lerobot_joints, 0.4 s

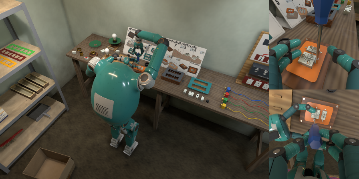R joints 134 33 -96 85 121 -76 148, 450 61 1043, 2 3 -100, 28 -96 -2, 12, tips 0 -15 145, 12 17 146, -12 12 146. L joints 26 39 -12 120 80 -52 54, 456 72 914, 38 -87 -33, -92 -39 -1, 50, tips 0 34 145, 12 -33 147, -12 -33 147. Torso joints 448. Base. Camera -874 -666 2171, 59 34 -73, 50 -87 0
{"right_j1.pos": 134.3, "right_j2.pos": 32.6, "right_j3.pos": -95.9, "right_j4.pos": 85.5, "right_j5.pos": 120.9, "right_j6.pos": -76.4, "right_j7.pos": 148.0, "right_grip.pos": 10, "right_thumb_x.pos": 0.0, "right_thumb_y.pos": -15.0, "right_thumb_z.pos": 144.7, "right_index_x.pos": 11.5, "right_index_y.pos": 16.7, "right_index_z.pos": 146.3, "right_middle_x.pos": -11.5, "right_middle_y.pos": 11.9, "right_middle_z.pos": 146.2, "left_j1.pos": 25.7, "left_j2.pos": 38.7, "left_j3.pos": -11.7, "left_j4.pos": 119.9, "left_j5.pos": 80.2, "left_j6.pos": -51.8, "left_j7.pos": 53.6, "left_grip.pos": 39, "left_thumb_x.pos": 0.0, "left_thumb_y.pos": 33.9, "left_thumb_z.pos": 145.4, "left_index_x.pos": 11.5, "left_index_y.pos": -33.0, "left_index_z.pos": 146.5, "left_middle_x.pos": -11.5, "left_middle_y.pos": -32.6, "left_middle_z.pos": 146.5, "t1.pos": 448.4, "forward.pos": 0.0, "left.pos": 0.0, "turn_left.pos": 0.0}

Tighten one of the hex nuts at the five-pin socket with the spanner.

{"right_j1.pos": 131.3, "right_j2.pos": 33.0, "right_j3.pos": -91.7, "right_j4.pos": 85.3, "right_j5.pos": 118.2, "right_j6.pos": -79.3, "right_j7.pos": 120.8, "right_grip.pos": 0, "right_thumb_x.pos": 0.0, "right_thumb_y.pos": 1.9, "right_thumb_z.pos": 136.7, "right_index_x.pos": 11.5, "right_index_y.pos": 0.0, "right_index_z.pos": 139.4, "right_middle_x.pos": -11.5, "right_middle_y.pos": -1.2, "right_middle_z.pos": 140.3, "left_j1.pos": 25.6, "left_j2.pos": 38.6, "left_j3.pos": -11.8, "left_j4.pos": 119.7, "left_j5.pos": 80.3, "left_j6.pos": -51.7, "left_j7.pos": 53.4, "left_grip.pos": 40, "left_thumb_x.pos": 0.0, "left_thumb_y.pos": 34.5, "left_thumb_z.pos": 145.3, "left_index_x.pos": 11.5, "left_index_y.pos": -33.4, "left_index_z.pos": 146.4, "left_middle_x.pos": -11.5, "left_middle_y.pos": -33.0, "left_middle_z.pos": 146.5, "t1.pos": 449.3, "forward.pos": -0.1, "left.pos": -0.2, "turn_left.pos": 0.0}
